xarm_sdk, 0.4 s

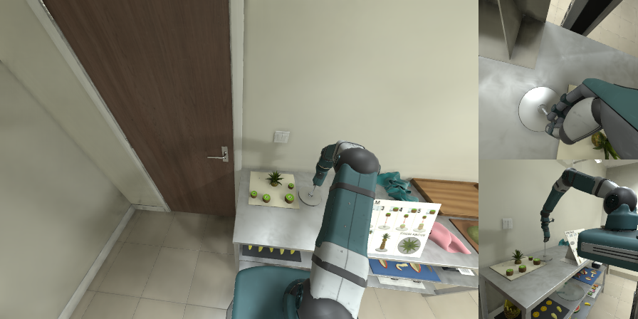R 648 -218 174, 52 -30 -80, -69 39 -60, 0, tips 15 35 124, 24 52 124, 6 49 124. Base. Camera 22 182 918, 71 8 -70, 11 -99 0
arm.set_servo_cartesian([647.8, -218.1, 174.1, -142.9, 0.0, -119.7])
arm.set_gripper_position(1)
arm.move_thumb(15.5, 35.2, 123.6)
arm.move_index(23.5, 51.7, 124.4)
arm.move_middle(5.9, 49.0, 124.1)
base.move(0.0, 0.0, 0.0)

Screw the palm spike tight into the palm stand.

arm.set_servo_cartesian([646.9, -217.0, 173.2, -142.8, 0.1, -144.4])
arm.set_gripper_position(0)
arm.move_thumb(17.5, 53.2, 116.6)
arm.move_index(21.5, 44.7, 121.4)
arm.move_middle(5.1, 42.4, 120.8)
